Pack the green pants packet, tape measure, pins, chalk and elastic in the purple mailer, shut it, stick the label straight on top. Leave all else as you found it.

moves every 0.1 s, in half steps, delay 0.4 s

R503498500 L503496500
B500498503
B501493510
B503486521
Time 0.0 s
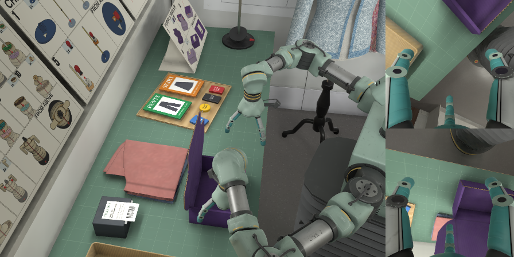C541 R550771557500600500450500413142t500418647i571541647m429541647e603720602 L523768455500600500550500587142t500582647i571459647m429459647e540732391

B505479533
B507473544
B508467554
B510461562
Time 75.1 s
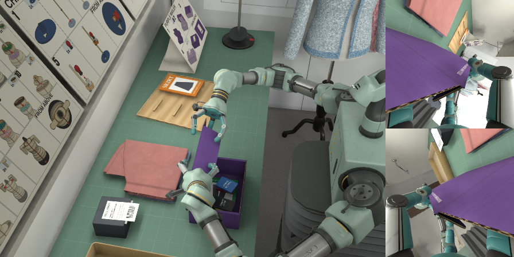C541 R508764541465545418581559498080t500452646i542522646m459526646e588759622 L500764500499545589424442528081t500548647i542478646m458475647e540757392

R510472581488516471500m501499501 L477472422501484467500i498498500
R521484612492510485500m499498500 L475484389
R527498634m498498500 L472498368
R525508638501502502500m497498499 L468506363500498503500
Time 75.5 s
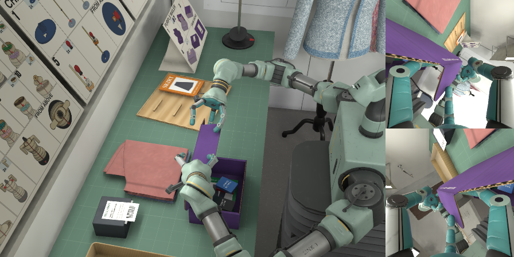C541 R508754543465546418587548489080t500452646i542524646m461527647e586753623 L499754498499545589415453523081t500548647i544477647m460474647e539752392

R513522630509512513500 L460520376497488518500
R498534616519524528500m499500500 L452536393494476532500
R485550604527536540500 L445552410491466548500
R478560594531540545500 L441562424488460553500
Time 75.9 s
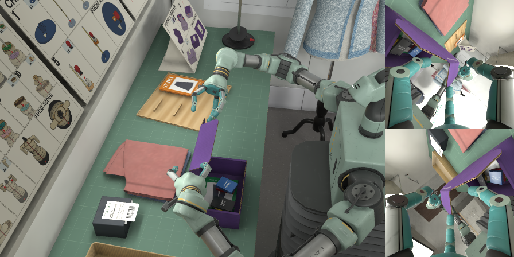C541 R511752561465545418591538482079t500452646i542524646m460525647e593751627 L495752481499545589409462518081t500548647i542476647m459476647e544749385

R474566573530538543500 L447568443490462552500
R476568548525532537500 L458568465493466543500
R479566513515522524500 L478566496495478528500
R485560489 L492560518
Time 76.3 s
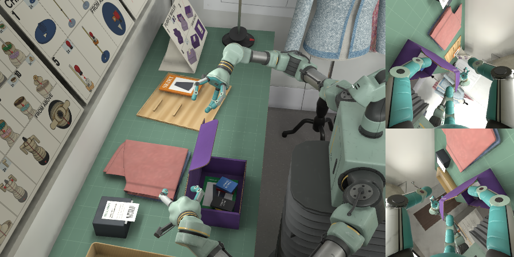C541 R509758580447546429581553475080t500452646i542524646m459524647e605751632 L486758463479546586416447508081t500548647i542476647m459476647e553750375

R491542481502504506500 L501542523500496506500
R497524484 L503524516
hold
L504500502
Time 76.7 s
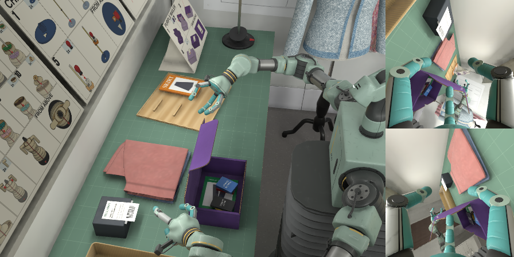C541 R505769588428543445564571471080t500452646i542524646m459524647e615756635 L479769458454542578429429497081t500548647i542476647m459476647e561755369

R502498499
hold
hold
hold
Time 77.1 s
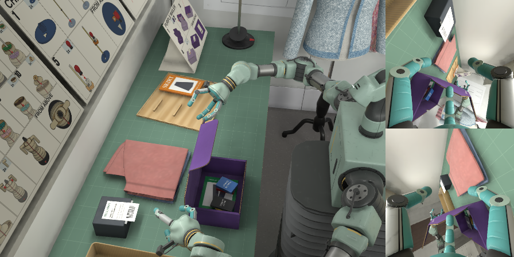C541 R503774586427542446563572471080t500452646i542524646m459524647e615759634 L479774460453542578430428496081t500548647i542476647m459476647e561757370

hold
R497496487 L503496513
R493496477 L504498526498500501500
R494496468 L509498532
R502498469 L515498529
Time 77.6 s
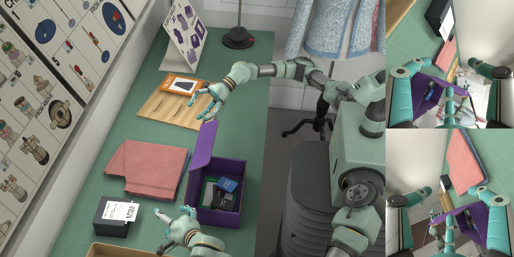C541 R503774586427542446563572471080t500452646i542524646m459524647e615759634 L479774461453542578430428496081t500548647i542476647m459476647e561757370

R517496471 L527496519
R530496474 L540496513
R540498476m499500500 L548496509m498500500e515488484
R542498471e519488507 L550498509
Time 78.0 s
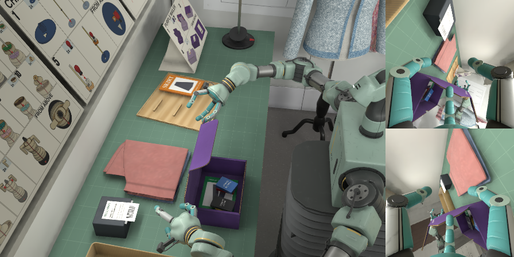C541 R502774583427542446563572471080t500452646i542524646m459524647e613759633 L479774464453542578430428497081t500548647i542476647m459476647e559758371

R540500467m494502500 L549498513m492497501
R538498464m491504501 L548498519500502500500m489496502
R534498460m487505501 L547498526m485495502
R531500457m484506502 L545500530m483494502
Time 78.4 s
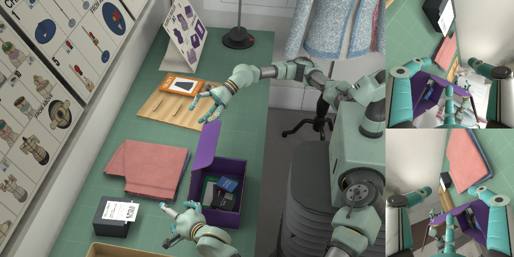C541 R505774580427542446563572471077t500452646i542524646m462523646e615759634 L483774466453542577431428497078t500548647i542476647m463478646e561757370

R524500455m485507501 L539500532m484494501
R521500455502502499500m488505501 L535500533500498500500m489495500
R517498453 L533498535500496500500
R516498454500502500500m495502500 L532498536
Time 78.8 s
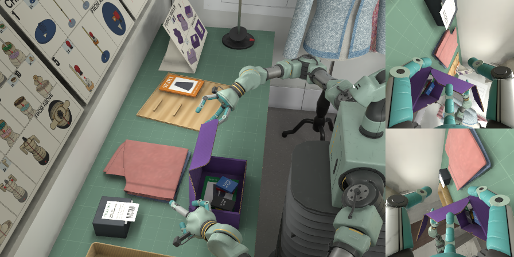C541 R512773575427542446563572471075t500452646i542524646m466521645e619757635 L491773468453542578431428497076t500548647i542476647m465479646e563755367

R505496461500494500500m498501500 L521496533500506500500m497499500
R495496470500484500500m499501500 L506494532500518500500m498500500
R483494475500470500500m500500501 L494494529500532500500m499500500
R476492476500460500500m501500500 L487494530500540500500m501501500
